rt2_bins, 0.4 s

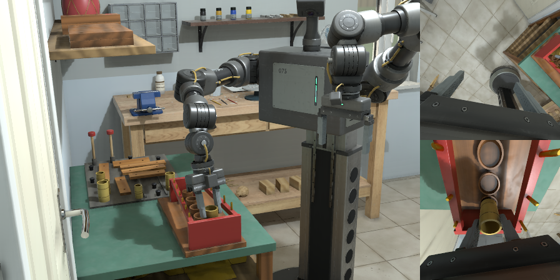R 617 32 111, 6 25 -97, -97 23 0, 43. L 499 389 364, 0 0 -100, 0 -100 0, 110. Base. Camera 1559 967 740, -68 -67 -29, -70 72 -3

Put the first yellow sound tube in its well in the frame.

0 128 128 114 128 128 128 172 128 128 128 128 128 128 0 128 128 128
